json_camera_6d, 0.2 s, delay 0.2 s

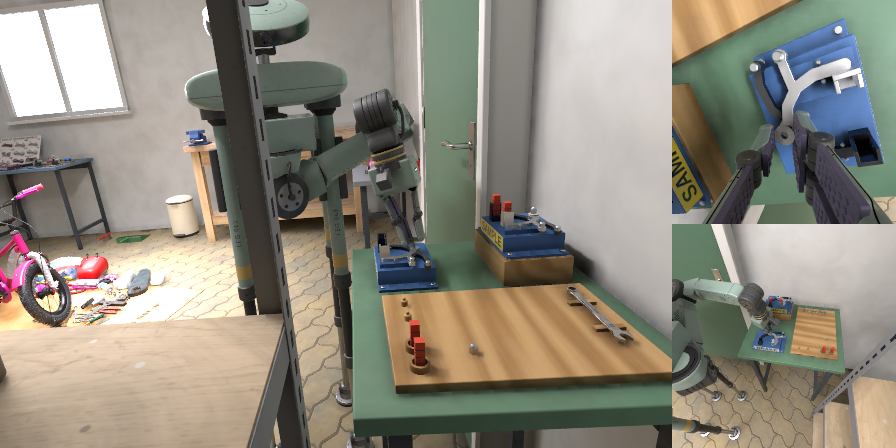R 152 18 794, 32 93 20, -87 21 45, 16. Base. Camera 1177, -9 -95 -31
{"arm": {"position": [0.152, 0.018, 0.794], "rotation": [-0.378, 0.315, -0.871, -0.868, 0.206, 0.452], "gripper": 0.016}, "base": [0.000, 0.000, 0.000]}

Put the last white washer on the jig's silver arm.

{"arm": {"position": [0.153, 0.024, 0.796], "rotation": [-0.379, 0.315, -0.870, -0.868, 0.205, 0.453], "gripper": 0.014}, "base": [0.000, 0.000, 0.000]}
